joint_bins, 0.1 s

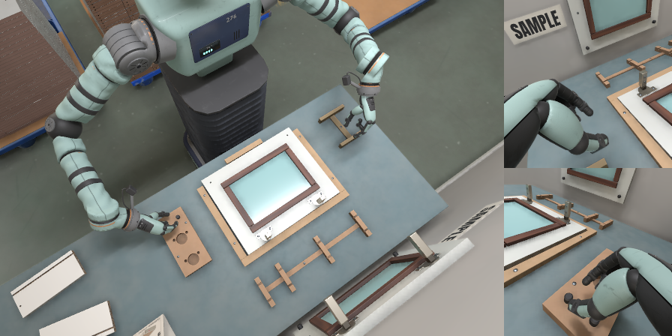R joints -4 60 5 96 120 -69 5, 389 -394 57, -13 53 -84, 97 25 0, 15, tips 13 20 105, 13 59 105, 6 37 63. L joints 22 48 -8 117 80 -83 69, 479 222 151, 0 -49 -87, -100 0 0, 19, tips 12 -17 105, 13 -61 105, 6 -37 62. Torso joints 277. Base. Camera 681 -288 1027, -29 19 -94, 55 83 0

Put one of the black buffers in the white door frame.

129 126 125 128 124 130 129 48 128 128 128 128 128 128 128 128 128 128 128 128 128 128 128 128 61 128 128 128 128 128 128 128 128 128 128 128 128 128
